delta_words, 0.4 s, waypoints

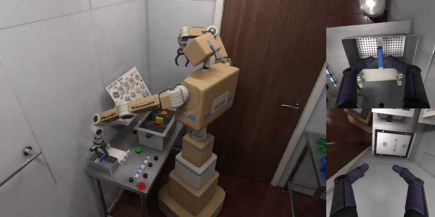R 163 666 1695, 0 100 0, -95 0 32, 55, tips 0 -36 146, 0 35 146. L -419 1069 1020, 0 100 0, -91 0 41, 28, tips 0 23 146, 0 -22 146. Base. Camera 1173, 0 55 84, 100 0 0

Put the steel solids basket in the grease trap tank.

R right 0 open 1t500500500 L down 8 tipaway 0 open 1t500501500i500499500 B500500500
